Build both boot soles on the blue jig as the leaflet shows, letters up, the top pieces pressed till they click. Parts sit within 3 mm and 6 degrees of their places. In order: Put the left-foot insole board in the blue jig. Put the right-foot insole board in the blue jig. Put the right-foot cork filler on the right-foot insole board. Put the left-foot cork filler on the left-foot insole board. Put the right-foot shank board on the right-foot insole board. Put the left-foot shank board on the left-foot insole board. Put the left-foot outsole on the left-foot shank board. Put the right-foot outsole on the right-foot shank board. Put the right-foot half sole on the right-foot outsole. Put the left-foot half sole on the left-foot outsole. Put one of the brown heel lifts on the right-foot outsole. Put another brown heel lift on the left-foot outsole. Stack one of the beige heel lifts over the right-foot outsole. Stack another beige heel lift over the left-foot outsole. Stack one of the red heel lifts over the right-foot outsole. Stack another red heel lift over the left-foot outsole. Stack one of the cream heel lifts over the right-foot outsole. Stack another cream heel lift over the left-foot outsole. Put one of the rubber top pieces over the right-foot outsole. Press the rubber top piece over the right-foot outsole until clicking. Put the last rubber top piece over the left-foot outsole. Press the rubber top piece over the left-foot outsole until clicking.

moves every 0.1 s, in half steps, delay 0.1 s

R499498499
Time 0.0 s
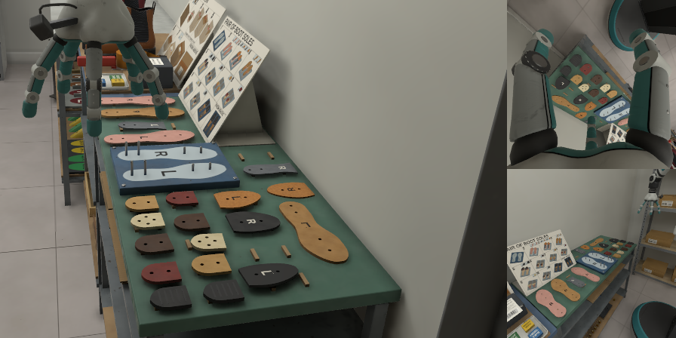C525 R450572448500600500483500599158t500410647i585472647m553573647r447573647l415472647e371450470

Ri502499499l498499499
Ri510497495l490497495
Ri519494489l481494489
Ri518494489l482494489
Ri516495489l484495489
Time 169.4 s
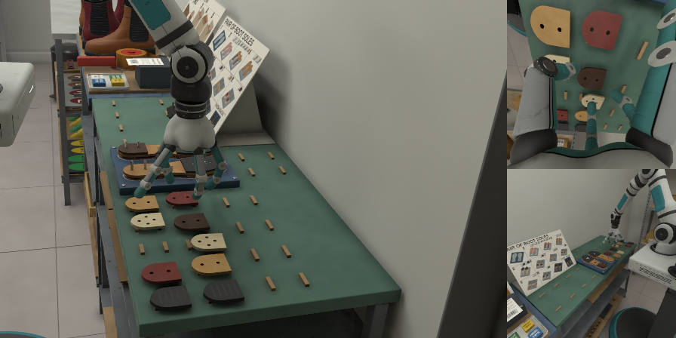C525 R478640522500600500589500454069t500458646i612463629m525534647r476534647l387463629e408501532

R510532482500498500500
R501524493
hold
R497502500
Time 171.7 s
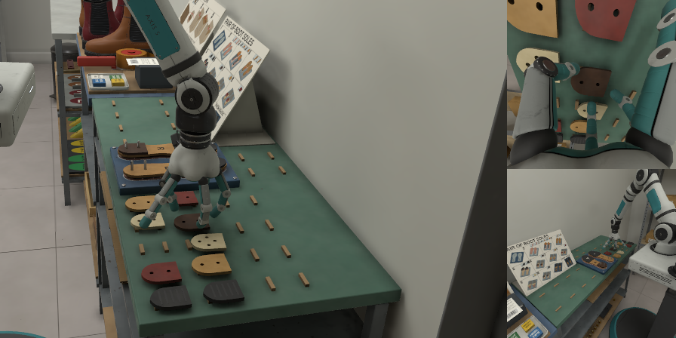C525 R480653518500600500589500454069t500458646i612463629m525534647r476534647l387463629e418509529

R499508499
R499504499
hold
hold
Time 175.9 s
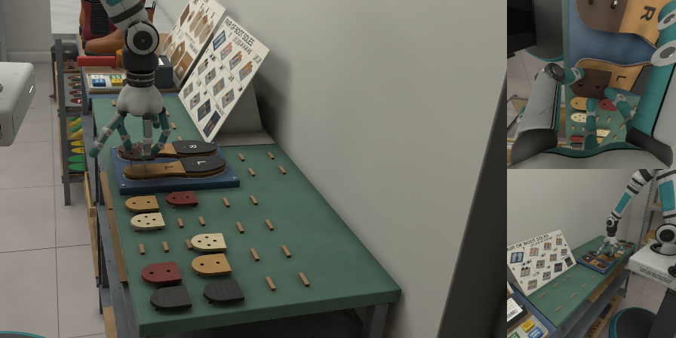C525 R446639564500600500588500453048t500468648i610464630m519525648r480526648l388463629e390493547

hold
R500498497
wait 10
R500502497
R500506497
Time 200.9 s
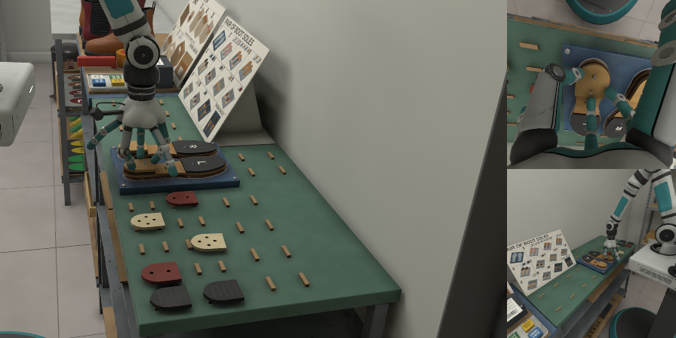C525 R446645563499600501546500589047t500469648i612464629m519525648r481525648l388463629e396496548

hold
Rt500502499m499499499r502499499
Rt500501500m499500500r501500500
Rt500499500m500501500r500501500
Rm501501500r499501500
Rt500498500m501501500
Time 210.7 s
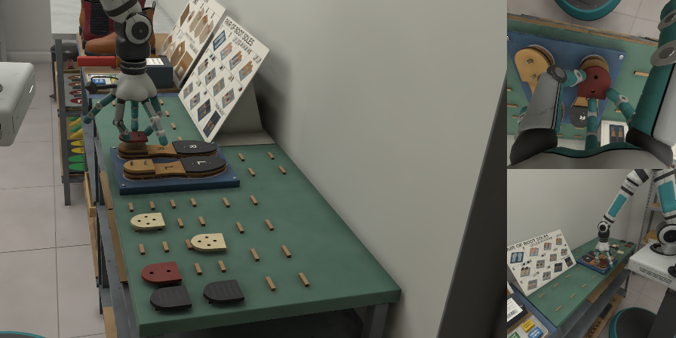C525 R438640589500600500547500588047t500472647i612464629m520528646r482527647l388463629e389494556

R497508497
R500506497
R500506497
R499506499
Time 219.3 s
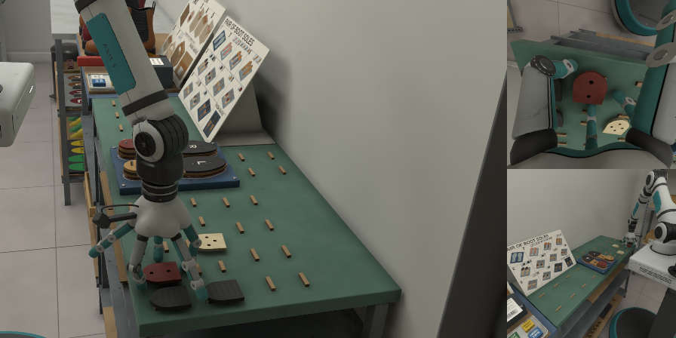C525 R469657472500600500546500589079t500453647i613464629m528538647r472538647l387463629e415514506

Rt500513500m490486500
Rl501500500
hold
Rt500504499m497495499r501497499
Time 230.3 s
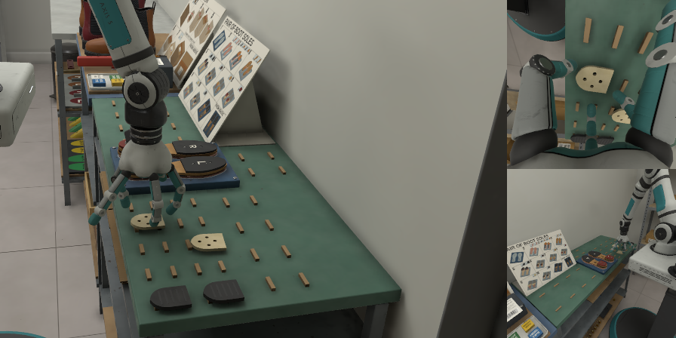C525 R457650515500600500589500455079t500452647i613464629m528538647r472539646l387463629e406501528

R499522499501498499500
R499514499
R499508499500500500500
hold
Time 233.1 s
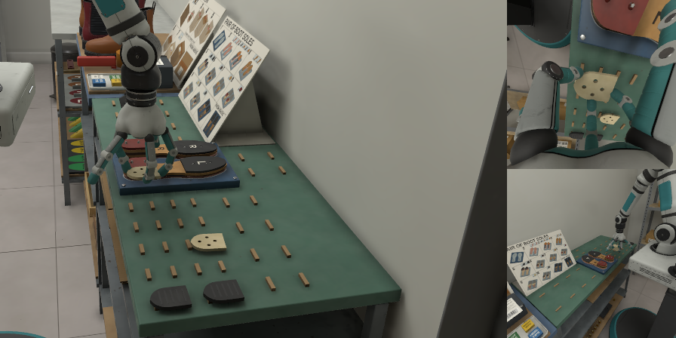C525 R450639538500600499591500458055t500466647i612464629m526533647r482525647l388463629e393493538

R470498605
R470500605
R469500604
R469500604
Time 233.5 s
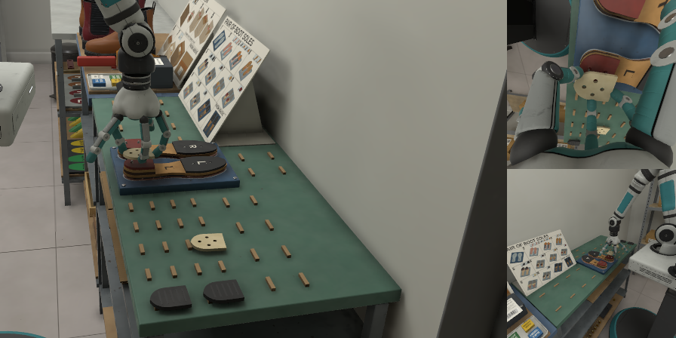C525 R444639561500600499591500458055t500466647i612464629m526533647r482525647l388463629e389492545

R471500601
R474500592
R478502577
R484506560
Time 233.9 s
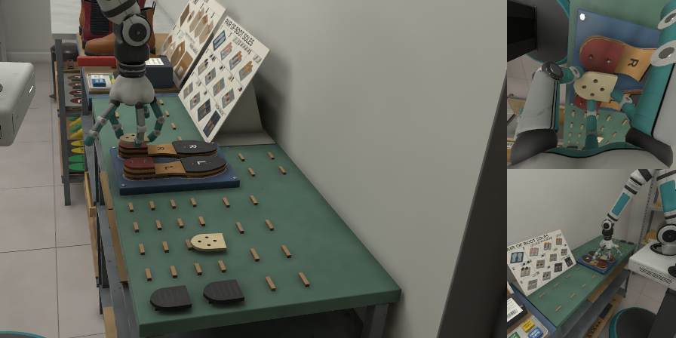C525 R438639582500600499591499458055t500466647i612464629m526533647r482525647l388463629e387493552

R489510537
R493512518
R496508507
R499502501
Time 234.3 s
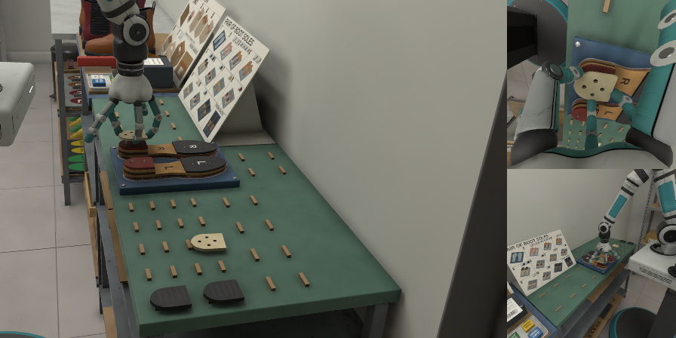C525 R436641589500600499591500458055t500466647i612464629m526533647r482525647l388463629e389494557

hold
hold
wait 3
R500500494
hold
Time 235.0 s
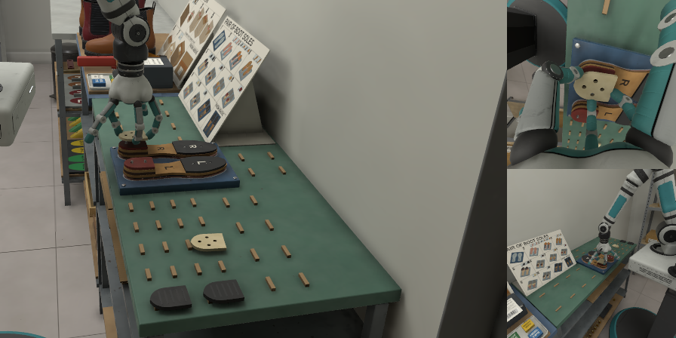C525 R436641589500600500591500458055t500466647i612464629m526533647r482525647l388463629e389494557

hold
hold
R499500499500502500500
R500504497501506501500
R500508497501508501500
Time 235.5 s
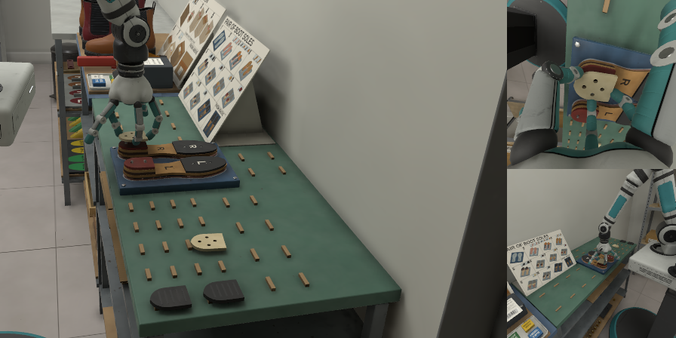C525 R437642589500600500591500458055t500466647i612464629m526533647r482525647l388463629e390494557

R500510497
R499508499
R499506499
R499506496
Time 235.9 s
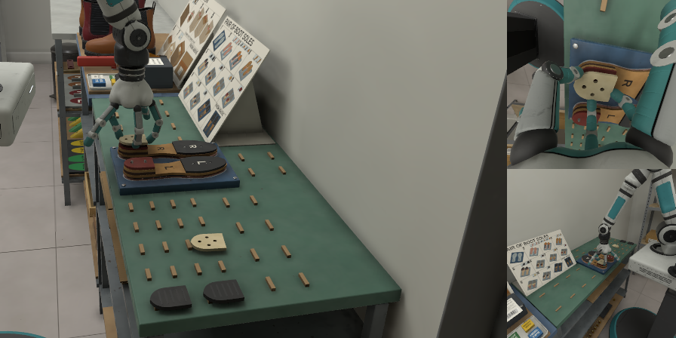C525 R437644589499600500589501454055t500466647i612464629m526533647r482525647l388463629e392495558

R499504496
R499504496t500502499m498500500r500499499
Rt500504498m496501499
Rt500506498m494501499
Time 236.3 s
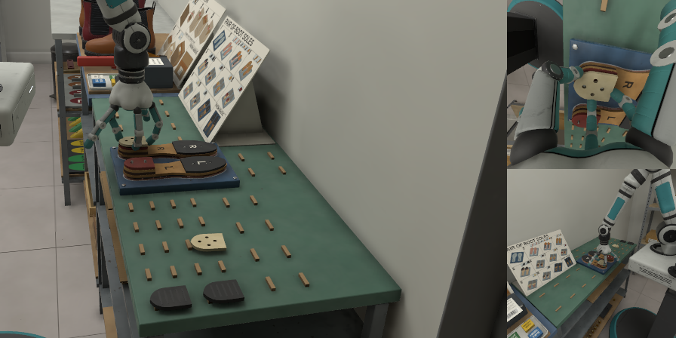C525 R437645589499600500589501454056t500465647i612464629m526533647r482525647l388463629e392496559

Rt500509497m493501499r501497499
Rt500511497m492499499r501496499
Rt500510497m494497499r502496499
R500498497t500504499m498498500r501498500
Rt500499500m501499500r500501500
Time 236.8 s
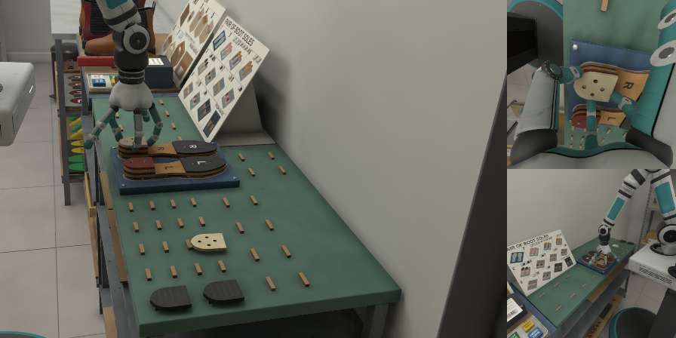C525 R437645589499600500589501455057t500466647i612464629m523536647r481526647l388463629e393496559

Rt500498500m501500500
Rm501500500
Rt500499500m501501500r499501500
Rt500498500m502502500r498502500
Rt500493500m504505500r495506500
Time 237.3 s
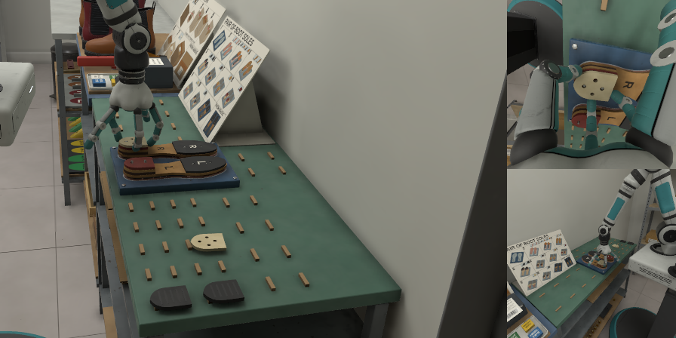C525 R437645589499600500589501454060t500463647i612464629m525536647r480527647l388463629e393496559

Rt500490499i501500500m506507499r493510499l499500500
R499494499r493510499
R499490499m503503500r495507500
R499480496m501500500
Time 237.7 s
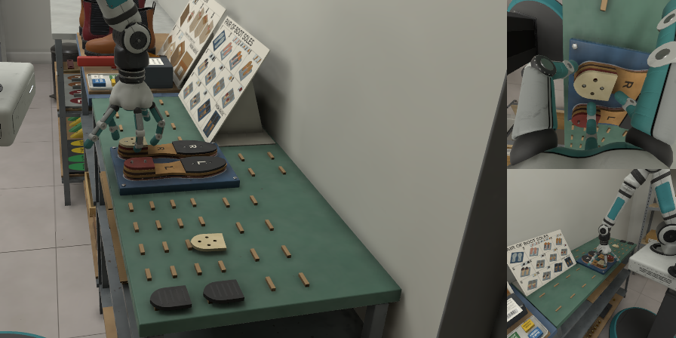C525 R437645589499600500589501454077t500454647i613464629m530542646r475535646l387463629e392496559

R501472493m499498500
R511468477501494499500
R522470457500486500500m498497500
R536478432500478500500
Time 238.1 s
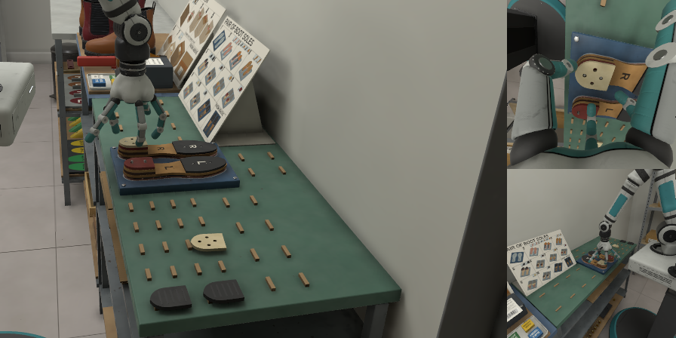C525 R438640587499600501590501456081t500453646i613464629m530542646r472538647l387463629e389494555

R549486413500468500500m498497500
R558492400500458500500
R563496393499450499500
R564500389499444499500
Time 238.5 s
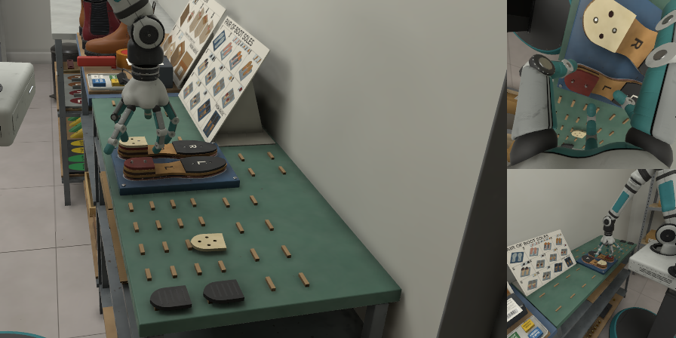C525 R449637567499600501598501482079t500453646i613464629m528539647r472538647l387463629e390493548

R564500389499440499500
R564500386499438499500
R564500386499438499500
R564500386499438499500
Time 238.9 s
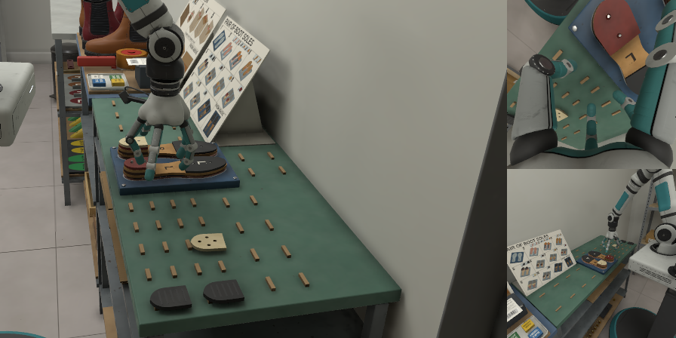C525 R463637544499600501597501526079t500453646i613464629m528538647r472538647l387463629e397495541

R564500389499438499500
R564502389499440499500
R564504389497442497500
R560512396497450497500
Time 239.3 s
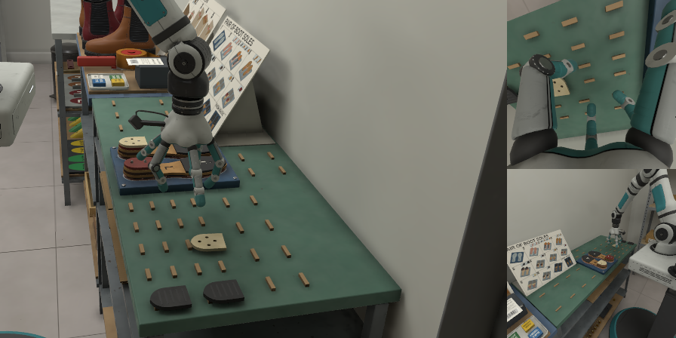C525 R476637520499600501576500565079t500453646i613464629m528538647r472538647l387463629e406500532

R551522408499460499500
R539534429499470499500
R528542452499478499500
R514538474499486499500
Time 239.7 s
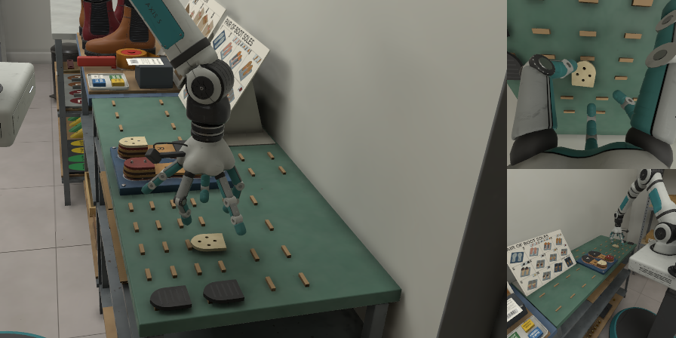C525 R487643502500600501555499584079t500453646i613464629m528538647r472538647l387463629e416508523

R506528489499492499500
R500514497
R499504501
hold
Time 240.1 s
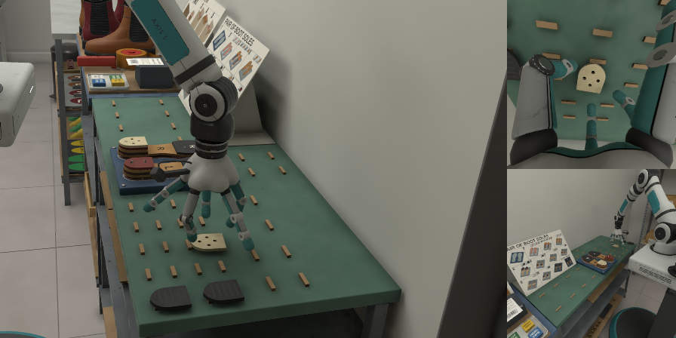C525 R488648499500600500550500587079t500453646i613464629m528538647r472538647l387463629e420512521

hold
hold
hold
hold
hold
R499498501
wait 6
R497506500
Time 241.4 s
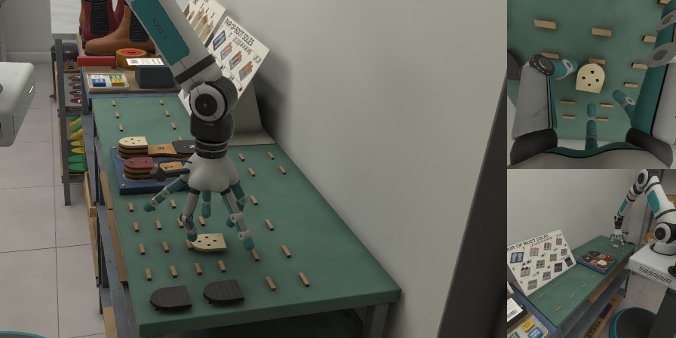C525 R488648500500600500550500586079t500453646i613464629m528538647r472538647l387463629e420512521

R497516500
R497524500
R499526499
R499524499
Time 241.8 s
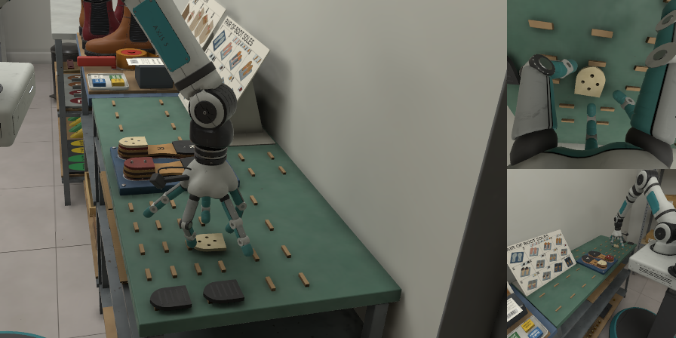C525 R488652500500600500550500586079t500453646i613464629m528538647r472538647l387463629e422514520

R497520500
R499514501
R499508501
hold
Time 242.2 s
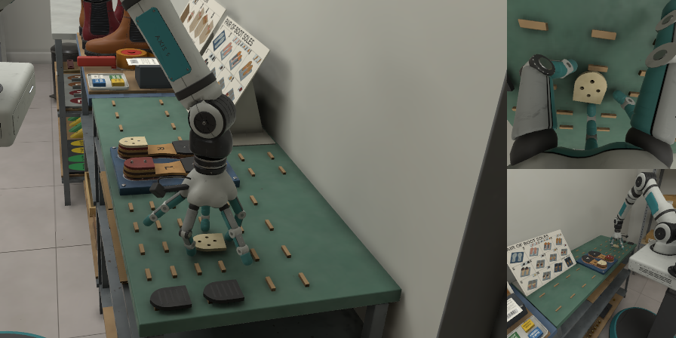C525 R488656500500600500550500586079t500453646i613464629m528538647r472538647l387463629e424516520

R499500499
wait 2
Rt500511500i499500500m494491500r504495500l501500500
Rt500515500m491487500
Rm491488500
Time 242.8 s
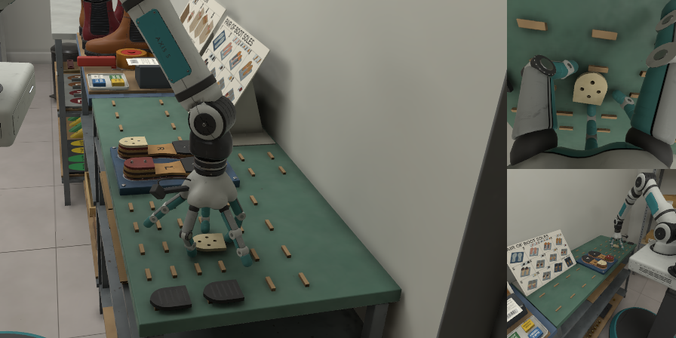C525 R488657500500600500550500586071t500457647i612464630m526535647r474536647l388464630e425517519

Rm494492500
Rt500503500
Rt500505500m495493499r501498500
Rt500506499m493491498r502497499
Rt500508498m491488496r503496498
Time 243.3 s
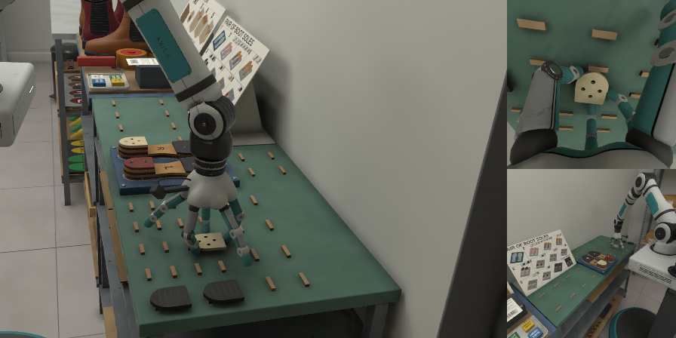C525 R488657500500600500550500586058t500466647i612464629m520527648r475534647l388463629e425517520

Rt500509497m491487495r504496498
Rt500510496m490486493r505496498
Rt500511494m491485491r506496498
hold
R497496500
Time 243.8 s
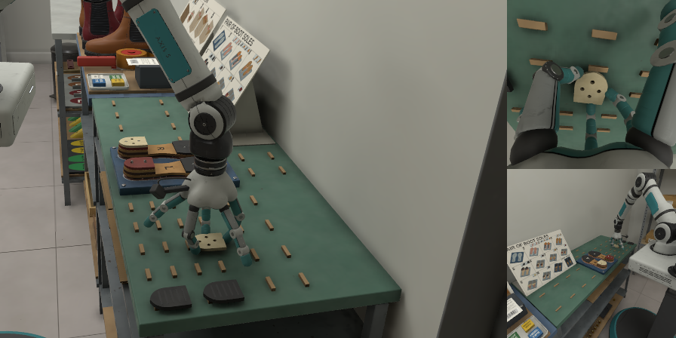C525 R488657500500600500550500586055t500466647i612464629m518526647r475533646l388463629e425517520

R497486500
R497472503
R492454509
R485442519
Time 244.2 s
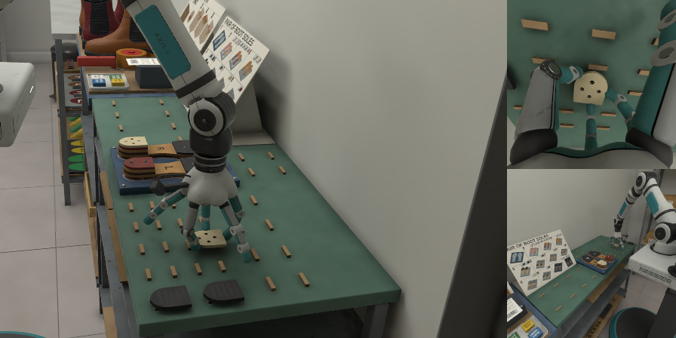C525 R488654500500600500550500586055t500465646i612464629m519525646r475532646l388463629e423515520

R471440538500498500500
R457446558
R446458576500496500500
R439474586
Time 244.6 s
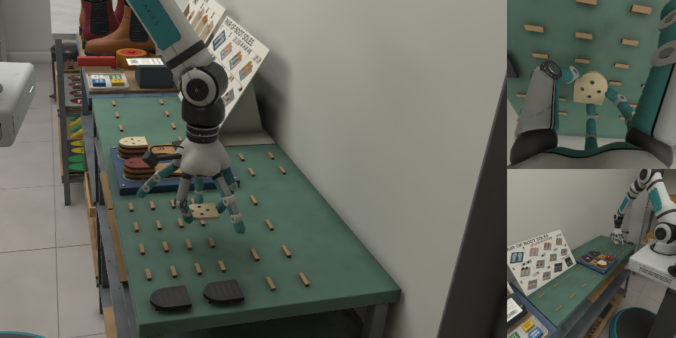C525 R483642508500600500550500587055t500465646i612464629m519525646r475532646l388463629e414506526

R436488588501496501500
R436494588501494501500
R436498588
R434498590501496501500
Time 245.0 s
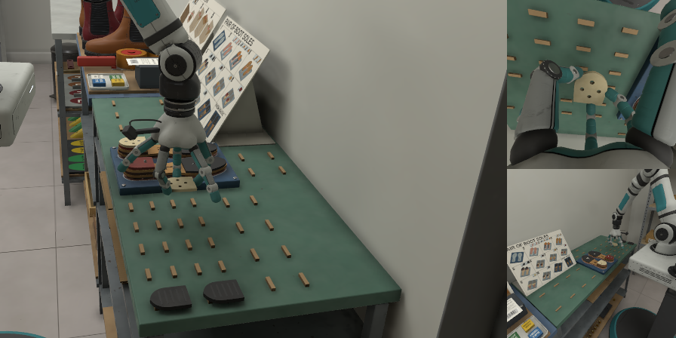C525 R471639524500600500547500588055t500465646i612464629m519525646r475532646l388463629e404499534

R434498590501496501500
R437498587500496500500
R439500583500496500500
R444500577503496500500
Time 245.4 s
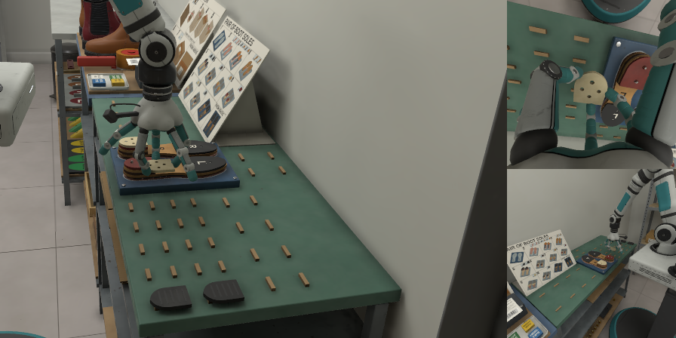C525 R456639546500600499544501590055t500465646i612464629m519525646r475532646l388463629e395495542

R453502566
R462504550
R475508531
R487512516501498501500
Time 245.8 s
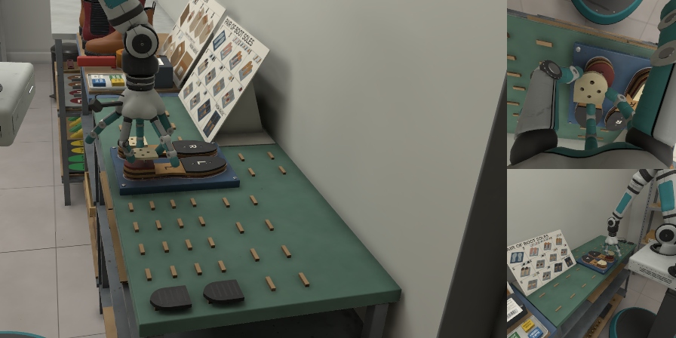C525 R446640561500600500543500590055t500465646i612464629m519525646r475532646l388463629e390493546

R496508504
hold
R499498499
hold
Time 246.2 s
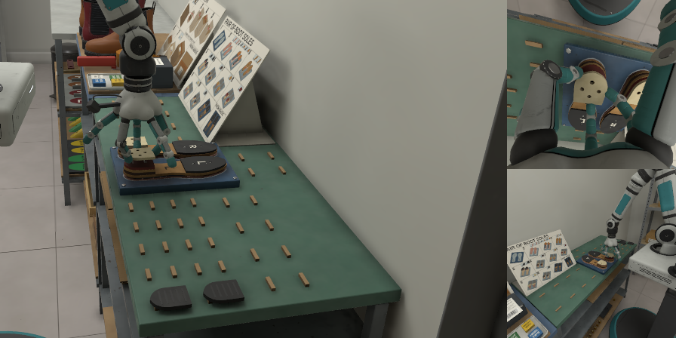C525 R445641563500600500542500591055t500465646i612464629m519525646r475532646l388463629e391493547

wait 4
R499500496
R500500494
hold
hold
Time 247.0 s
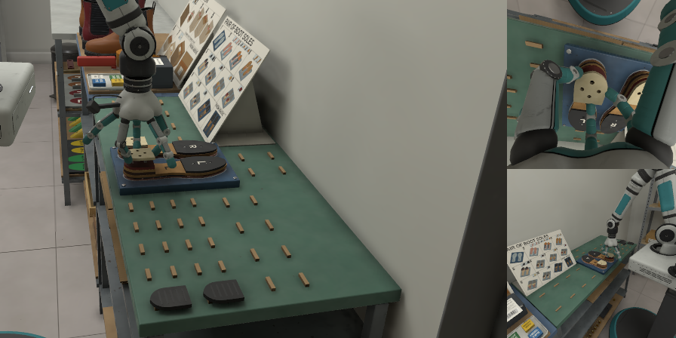C525 R445642563500600500542500591055t500465646i612464629m519525646r475532646l388463629e391494547

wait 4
R499500499500502500500
R499504499499504499500
R499508499500506497500
R499508499500506497500
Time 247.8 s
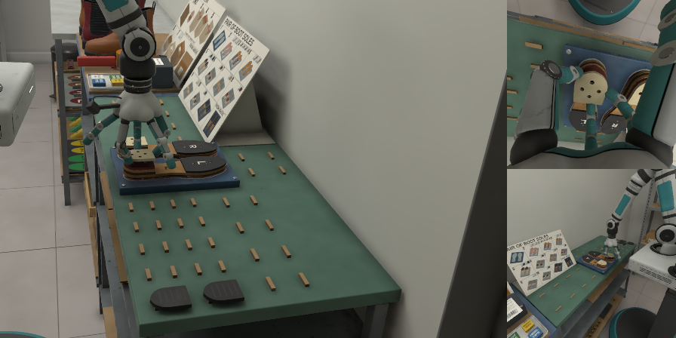C525 R445642563500600499544500590055t500465646i612464629m519525646r475532646l388463629e392494548

R500508497
R500508497
R499506499
R499506499
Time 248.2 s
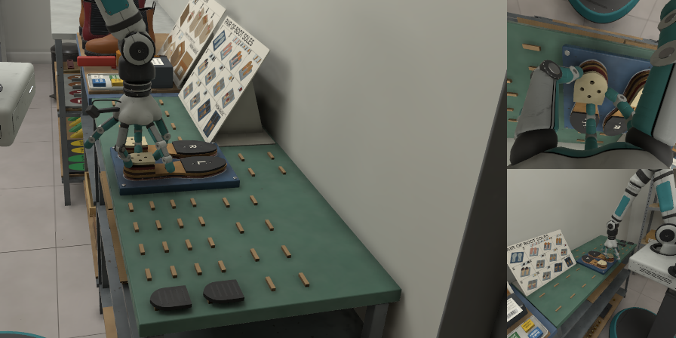C525 R445644563501600499546500589055t500465646i612464629m519525646r475532646l388463629e394494548

R497506497
R499504499
R499502499
hold
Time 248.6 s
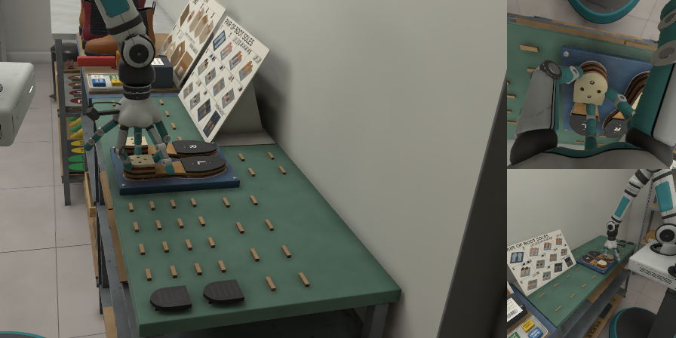C525 R445646563501600499546500589055t500465646i612464629m518525646r475532646l388463629e395495549

Rt500503501m499500501r501501501
Rt500505501r502502501
Rt500507501r503502502
Rm497498501r503501501
Rt500502499m499498500r501499500
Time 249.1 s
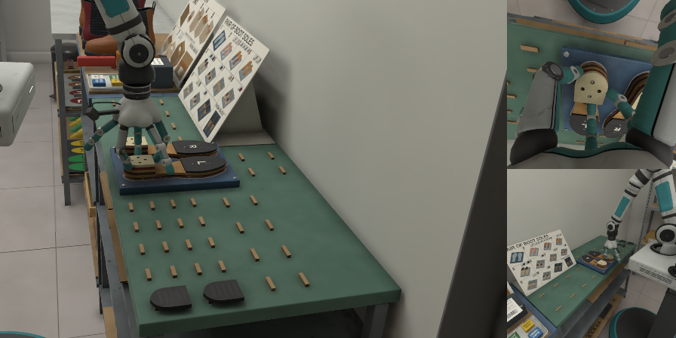C525 R445645563501600499546500589057t500466648i612464629m519527648r475535647l388463629e395495549

Rt500498499m500499499r499498499
Rr499499499
Rt500498499m500500499r499500499
Rm501501499r499501499
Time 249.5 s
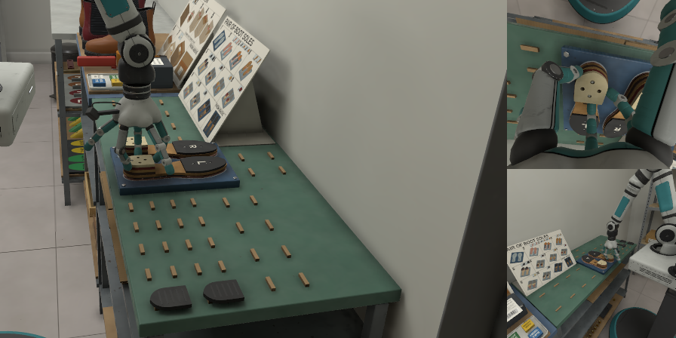C525 R445645563501600499546500589058t500465648i612464629m520527648r475534648l388463629e395495549

Rt500497500m502502500r498502500
Rt500492500m505507500r496505500
R500496497t500489499i501500500m507510500r495507500l499500500
R500494497m506509500r495507500
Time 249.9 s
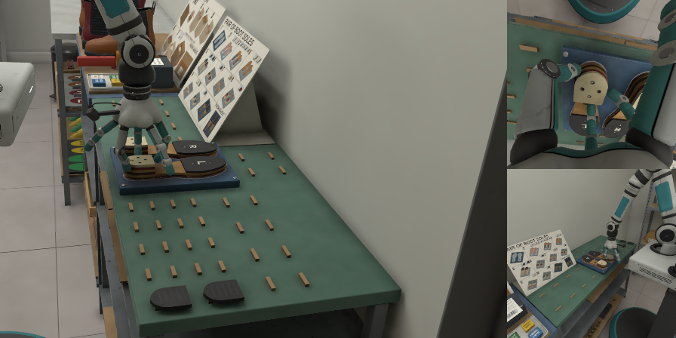C525 R445646563501600499546500589068t500459647i612464629m523531647r473537647l388463629e395495549

R499490499t500496500r497504500
R497482497t500499500r499501500
R499474493r501499500
R504470476
